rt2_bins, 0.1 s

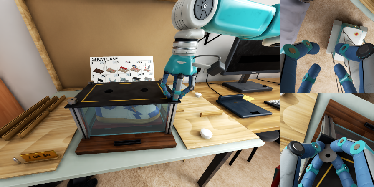R 322 -288 196, 0 0 -100, 73 68 0, 17, tips 0 -14 123, 15 0 122, 0 16 123, -15 0 123. L 364 332 312, 1 0 -100, 84 -54 1, 34, tips 0 24 123, 24 0 123, 0 -24 123, -23 0 123. Base. Head -32 29. Camera 153 -49 351, 74 -46 -48, -53 -85 0

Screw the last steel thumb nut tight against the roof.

0 128 128 128 128 128 86 250 128 128 128 128 128 128 128 128 128 128 128 128 128 128 128 128 128 128 186 128 128 128 128 128 128 128 128 128 128 128 128 128 128 128 128 128
